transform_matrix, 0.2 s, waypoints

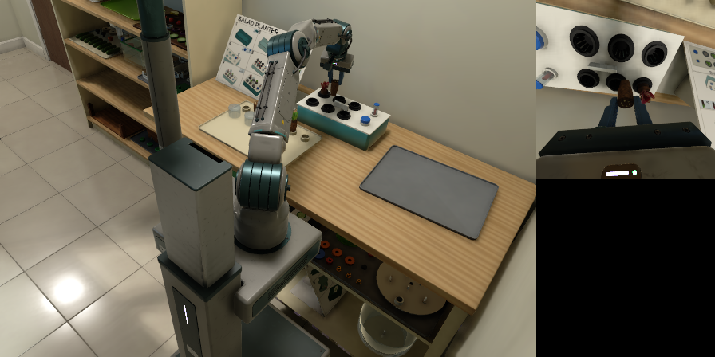R 760 240 173, 32 10 -94, -30 95 0, 28. Base. Camera -504 -473 906, 59 47 -66, 65 -76 4
matrix: -0.899 -0.302 0.316 0.760 -0.285 0.953 0.099 0.240 -0.332 -0.001 -0.943 0.173; gripper: 0.028
base: 0.000 0.000 0.000

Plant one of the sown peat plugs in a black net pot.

matrix: -0.899 -0.295 0.323 0.780 -0.276 0.956 0.103 0.224 -0.339 0.003 -0.941 0.173; gripper: 0.022
